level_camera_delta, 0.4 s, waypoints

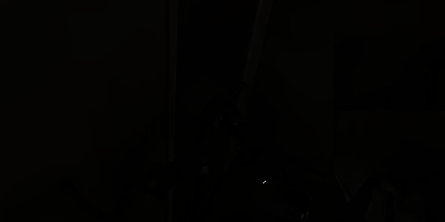R -86 921 623, -75 66 7, -47 -60 64, 10, tips 0 -1 147, 17 9 108, -16 9 108. L -165 678 445, -51 7 86, 81 -30 51, 142, tips 0 82 147, 71 -41 147, -71 -41 147. Camera 2131, 0 68 74, 100 0 0

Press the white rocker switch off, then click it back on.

R505502497500500500501t500503499i500500501m500500500 L501500500500500500500
